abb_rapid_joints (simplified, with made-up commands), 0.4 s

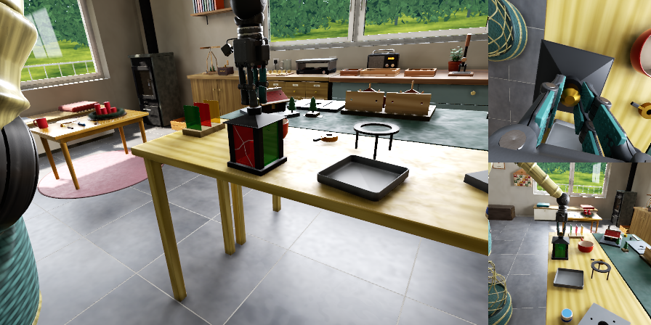R joints 156 0 -7 107 3 -50 103, 692 -289 196, -1 -1 -100, 93 -37 -1, 25. Torso joints 484. Camera -37 -575 334, 84 38 -38, 38 -92 -7
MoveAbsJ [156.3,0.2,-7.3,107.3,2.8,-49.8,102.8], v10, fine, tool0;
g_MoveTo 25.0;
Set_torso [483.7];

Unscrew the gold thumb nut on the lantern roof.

MoveAbsJ [157.0,11.7,2.0,107.5,-15.0,-50.5,67.8], v150, fine, tool0;
g_MoveTo 0.8;
